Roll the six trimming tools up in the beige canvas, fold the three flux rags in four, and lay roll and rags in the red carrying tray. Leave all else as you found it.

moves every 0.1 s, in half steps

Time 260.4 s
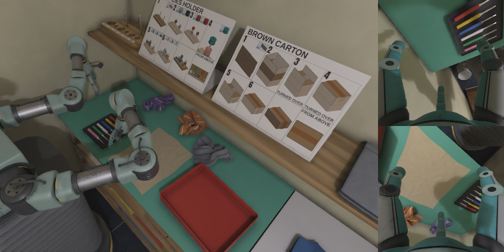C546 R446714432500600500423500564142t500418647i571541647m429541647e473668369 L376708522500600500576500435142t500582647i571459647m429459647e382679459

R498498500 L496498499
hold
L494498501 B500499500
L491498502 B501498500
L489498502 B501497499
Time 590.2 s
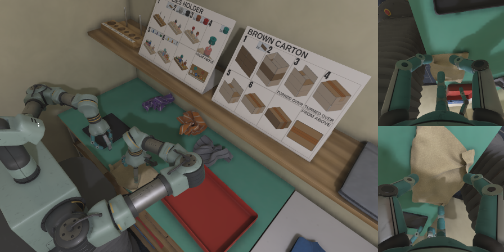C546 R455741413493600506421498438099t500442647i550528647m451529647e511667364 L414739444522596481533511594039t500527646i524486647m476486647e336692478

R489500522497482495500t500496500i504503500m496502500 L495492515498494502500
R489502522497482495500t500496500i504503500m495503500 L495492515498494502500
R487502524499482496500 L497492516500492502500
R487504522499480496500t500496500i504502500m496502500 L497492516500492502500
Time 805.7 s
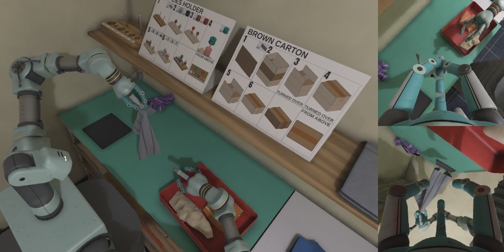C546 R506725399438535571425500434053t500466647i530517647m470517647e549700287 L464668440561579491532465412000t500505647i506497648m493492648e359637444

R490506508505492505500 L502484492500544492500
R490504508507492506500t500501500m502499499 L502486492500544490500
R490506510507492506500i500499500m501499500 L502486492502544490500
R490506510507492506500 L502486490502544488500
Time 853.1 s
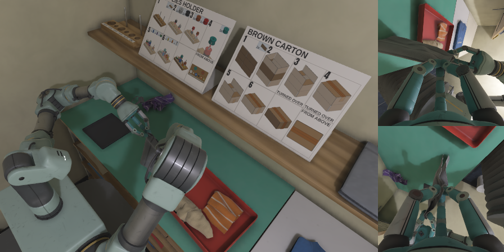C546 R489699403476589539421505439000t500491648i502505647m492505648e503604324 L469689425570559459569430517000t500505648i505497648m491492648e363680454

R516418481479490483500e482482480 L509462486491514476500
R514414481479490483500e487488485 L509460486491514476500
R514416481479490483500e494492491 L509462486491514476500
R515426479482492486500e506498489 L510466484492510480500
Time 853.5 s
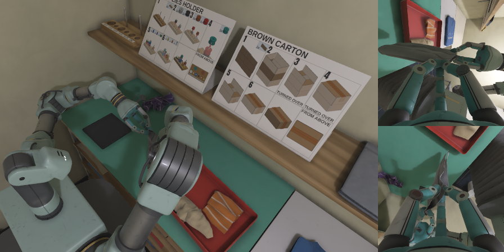C546 R492684400484595525425505434000t500491648i502505647m492505648e500600320 L471683422574545450559421516000t500505648i505497648m491492648e363683454

R517444475486494491500e521504488 L512472480493508484500
R523462470e533510480 L517478475
R530476465e543514472 L523480468495502497500
R534482462e548518465 L530484463492498500500
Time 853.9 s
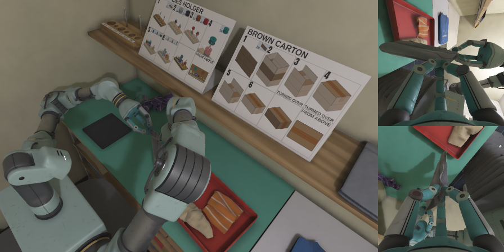C546 R495678396486597520427503432000t500491648i502505647m492505648e503601316 L474679419575540447556419517000t500505648i505497648m491492648e365684455

R538486457e553520460 L535486458489496504500
R541488451e559524453 L540488453489496506500
R546488446e566530448 L546488448486494509500
R553490442e571538443 L551488441483492513500
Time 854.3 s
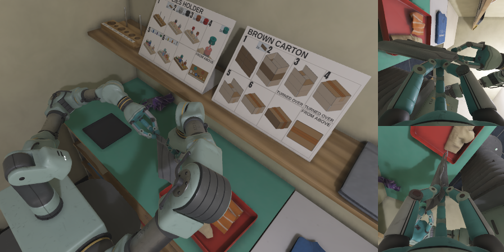C546 R502677388486597520427503432000t500491648i502505647m492505648e512604308 L480677411575539446558422524000t500505648i505497648m491492648e373683456

R558490439e572544439 L556490436481490514500
R563494433e571550435 L563490432478488518500
R566494430e565550434 L566492428476486519500e585472502
R563494433e556546436 L563492432476484519500e584470499
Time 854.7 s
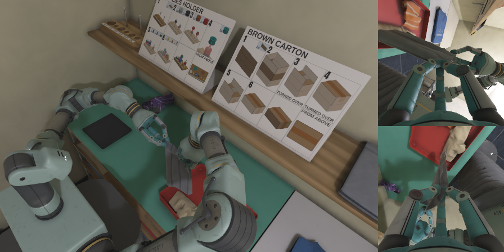C546 R512676378486597520427504432000t500491648i502505647m492505648e524611297 L491676401574540446563433538000t500505648i505497648m491492648e385680457

R553496442e546542448 L555494440480486518500
R538498457e534534464 L538496455485488513500
Re520522482 L520498473
hold
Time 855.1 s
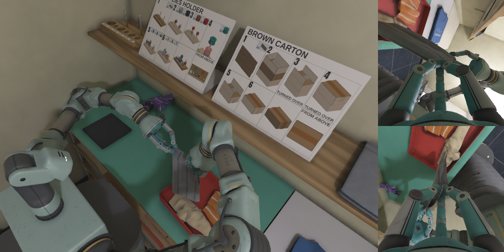C546 R519676371486597521427504432000t500491648i502505647m492505648e530617289 L497676394575541447566441547000t500505648i505497648m491492648e395677456

hold
hold
hold
hold
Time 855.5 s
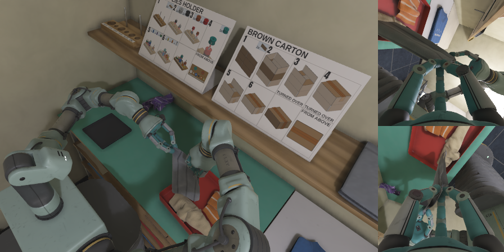C546 R519676371486597520427503432000t500491648i502505647m492505648e530617288 L497676394575541447565441547000t500505648i505497648m491492648e395676456

hold
hold
hold
hold
hold
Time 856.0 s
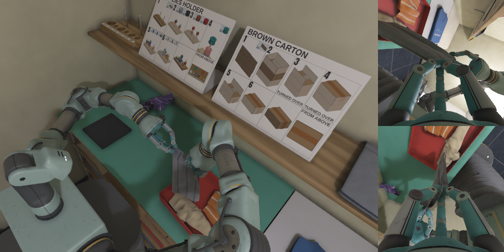C546 R519676371486597520427503432000t500491648i502505647m492505648e530617288 L497676394575541447565441547000t500505648i505497648m491492648e395676456

hold
hold
R493506492 L495506495
R490516490 L491514492
R486530487 L488528489
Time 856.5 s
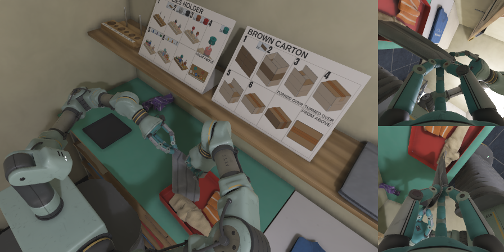C546 R518677371486597520427503432000t500491648i502505647m492505648e530618288 L497677393575541447565441547000t500505648i505497648m491492648e395677456

R486540487 L490536490
R493544494 L495542495
R504544503 L505544503
R514542513 L515542515
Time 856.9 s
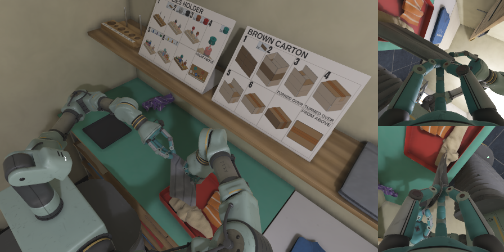C546 R517684370486597520427503432000t500491648i502505647m492505648e532620288 L496684393575541447565441547000t500505648i505497648m491492648e394681456

R522540521 L524540523
R527538526 L529538528
R529536527 L529536528
R529534527500500498500 L529536528
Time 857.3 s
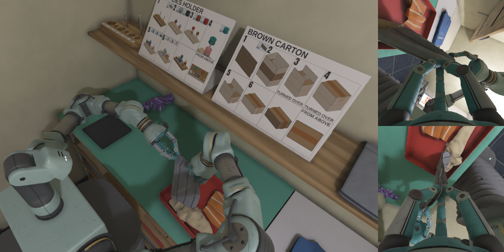C546 R521690374486597520427503432000t500491648i502505647m492505648e535624292 L500690397575541447565441547000t500505648i505497648m491492648e395686456

R529534527 L529534527
R529534528502500498500 L529534527
R529534528 L529534527
R529536527506502499500 L527536526
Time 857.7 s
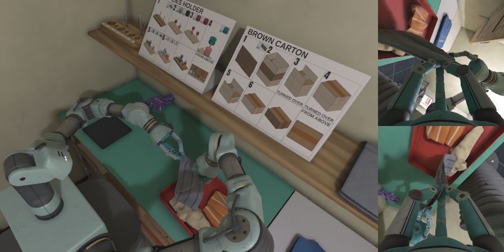C546 R526696378486597521427504432000t500491648i502505647m492505648e537627296 L506696402575541447566441547000t500505648i505497648m491492648e397690455

R529536527509502498500 L527536526
R528536524511502498500 L528536524
R528536524511500498500 L528536524
R528536524513500499500 L527536526
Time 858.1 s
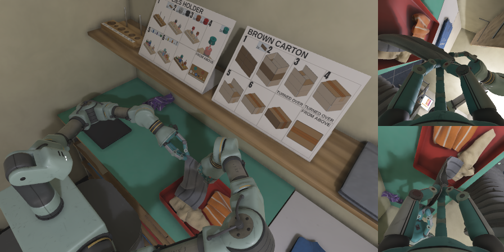C546 R531703383487596525426508433000t500491648i502505647m492505648e540632299 L510703406575541447565441547000t500505648i505497648m491492648e400694454

R527536526511500496500i470479470 L525538526
R527536526511502496500 L525536526
R527536526511502496500 L525536526
R527536526511502496500e511528517 L527536526
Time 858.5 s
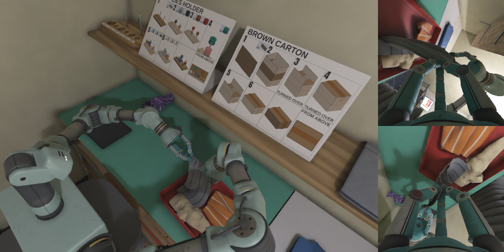C546 R536709388489594531426513434000t500491648i502505647m492505648e542637300 L515709411575541447566441547000t500505648i505497648m491492648e402698452

R530536525511502496500e511528517 L527536526
R528536524511502496500 L527538526
R528534524511500496500 L525536526
R522530521509500496500 L522532521
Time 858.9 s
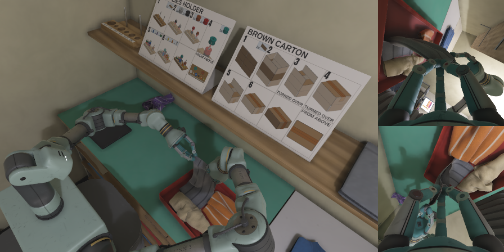C546 R541715392491593537426518435000t500491648i502505647m492505648e544641302 L520716415575541447566441547000t500505648i505497648m491492648e406701451

R517522516509500498500 L517526518
R510514510
hold
R500500500
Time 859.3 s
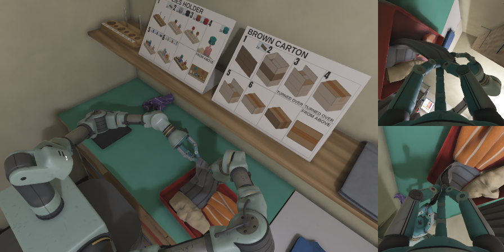C546 R544719395491591540426521436000t500491648i502505647m492505648e545644303 L522719417575541447565441547000t500505648i505497648m491492648e408703449

L498498500
hold
hold
hold
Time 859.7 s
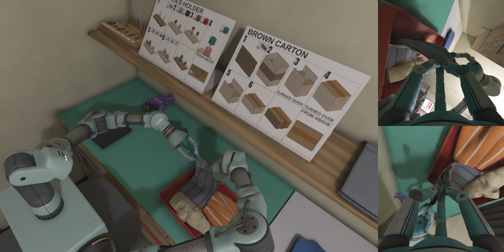C546 R544719395492591540426521436000t500491648i502505647m492505648e545644303 L522719417575541447565441547000t500505648i505497648m491492648e408703449

hold
R496496499 L496496499
hold
hold
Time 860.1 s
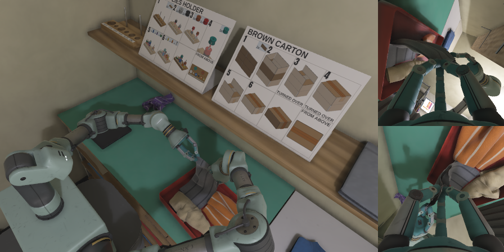C546 R544719395492591540426521436000t500491648i502505647m492505648e545644303 L522719417575541447565441547000t500505648i505497648m491492648e408703449

hold
hold
hold
hold
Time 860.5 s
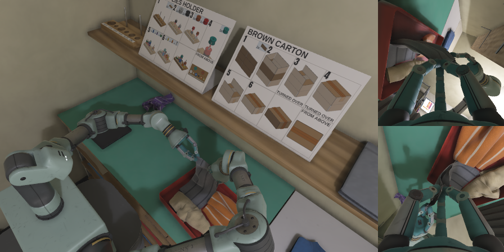C546 R544719395492591540426521436000t500491648i502505647m492505648e545644303 L522719418575541447565441547000t500505648i505497648m491492648e408703449

hold
hold
hold
hold
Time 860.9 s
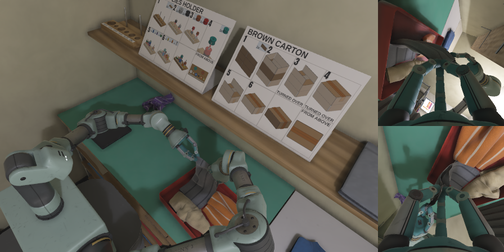C546 R544719395492591540426521436000t500491648i502505647m492505648e545644303 L522719418575541447565441547000t500505648i505497648m491492648e408703449

hold
hold
hold
hold
hold
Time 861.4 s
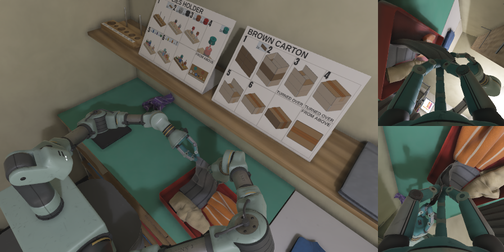C546 R544719395492591540426521436000t500491648i502505647m492505648e545644303 L522719418575541447565441547000t500505648i505497648m491492648e408703449

hold
hold
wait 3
R504502503505502497500 L502502502502502500500
R509510506509502494500 L509508508504502503500
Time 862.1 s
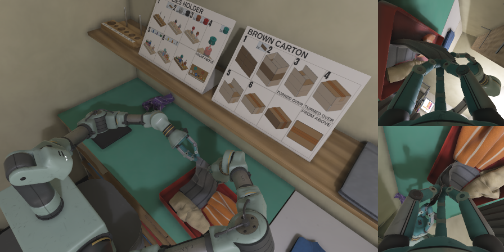C546 R544719395492591540426522436000t500491648i502505647m492505648e545644303 L522719418575541447566441547000t500505648i505497648m491492648e408703449

R516520513517504489500 L517516516509504504500
R521528519521504488500e511530496 L524524521513504505500
R526532522524504485500e515544495 L529528527519506506500
R526536524524504483500e515546497 L529532527523508507500
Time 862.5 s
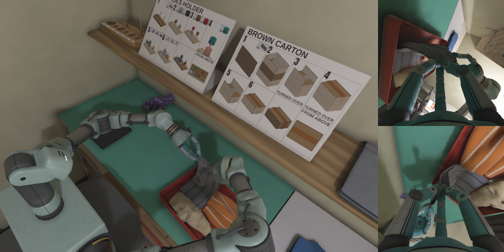C546 R547723398499587549426532440000t500491648i502505647m492505648e546648302 L526723421572546448568439541000t500505648i505497648m491492648e413702448

R521534519522504484500e514546501 L525530519527510510500
R512532511515502489500e512542500 L516528513531512510500
R503526505508498493500e510536502 L505524503534512511500
R498522500503494495500e508532502 L497518495538514512500
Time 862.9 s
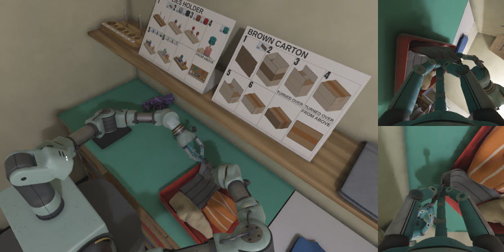C546 R551729401505582557429543445000t500491648i502505647m492505648e548654301 L530729424566557452573438527000t500505648i505497648m491492648e420698447

R491516492501492496500 L490512490538514512500
R488508487499492496500 L485506485538514512500
R482504480498492498500 L480500477538514512500
R477502475499490496500 L477498473538514512500
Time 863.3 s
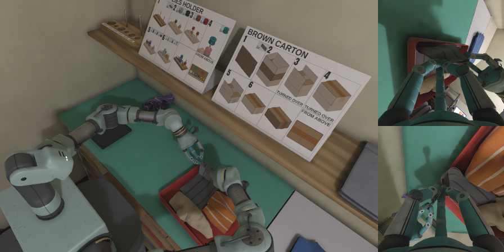C546 R550731400505582557432544442000t500491648i502505647m492505648e549656300 L528731422560569460578438510000t500505648i505497648m491492648e422690447

R473502472499490496500 L474500470538514514500
R471504472497490495500 L474502470538514514500
R473504472496492497500 L474504470538514514500
R473508472496492497500 L474506470538514514500
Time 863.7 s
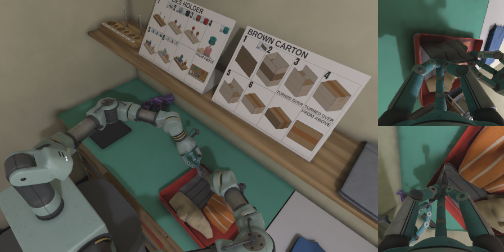C546 R545732395503583556436545437000t500491648i502505647m492505648e549656297 L524732417551582473583445489000t500505648i505497648m491492648e425682447

R475510472498492498500 L474508470536514512500
R475512472498490498500 L471510472536514512500
R475512474498490498500e505520485 L471512472538514512500
R475514474497490495500e507526485 L471516472538514514500
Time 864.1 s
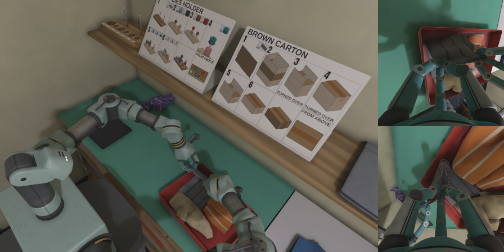C546 R541734391501583556440545434000t500490648i502505647m492505648e550657294 L520734413544589487584454472000t500505648i505497648m491492648e428674445

R475516474497492495500e507524487 L473518472538514514500
R475520472497492495500e504516491 L473520472538514514500
R477522475498492498500e504514493 L473524472538514514500
R477524475498492498500e501510494 L473526474538512514500
